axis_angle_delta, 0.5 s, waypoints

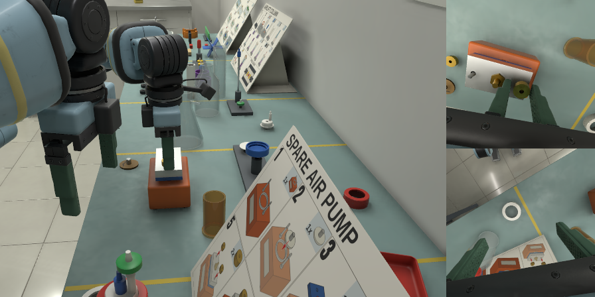R 456 63 208, 0 0 -100, 0 100 0, 110. L 486 321 106, 0 -1 -100, 32 -95 1, 31. Base. Camera 695 -375 494, -13 88 -45, 99 15 2

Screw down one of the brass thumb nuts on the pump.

right position: 0.0 0.0 0.0
left position: 0.0 -0.1 0.0; rotation: 0.00 0.01 1.00 61.7
